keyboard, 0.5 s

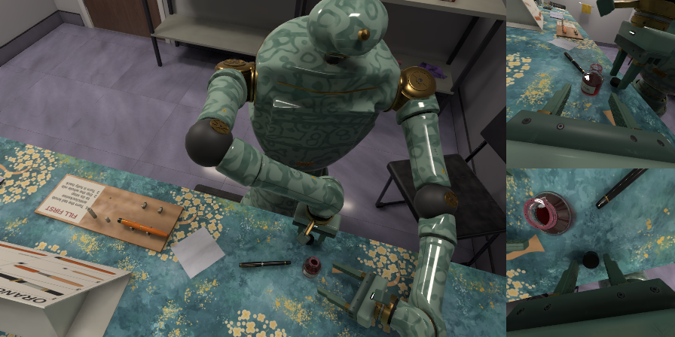R 180 778 368, 0 100 -1, -93 1 36, 46. L 215 762 248, -76 31 57, 60 0 80, 70. Base. Camera 1563, 2 79 61, 100 -3 0

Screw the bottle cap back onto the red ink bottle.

R> a1 f8 s1
